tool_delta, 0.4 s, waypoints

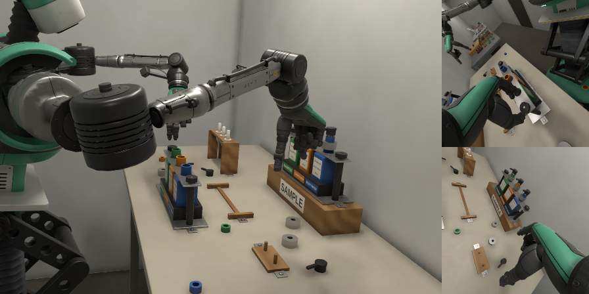R 161 254 848, 0 100 -1, 59 1 81, 71, tips 15 -12 123, 15 105 124, 6 43 75, -10 41 66, -21 39 59. L -127 319 1268, -1 100 0, -14 0 99, 39, tips 16 -20 124, 23 -74 126, 6 -74 125, -10 -40 66, -21 -39 59. Base. Camera 1293, 2 27 96, 100 -6 0

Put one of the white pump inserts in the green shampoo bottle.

R500500500500500500501t500500500i500500500m500500500r500500499l500500500 L500500500500500500526t499530500i494469499m500531458r500500500l500500500 B500500500
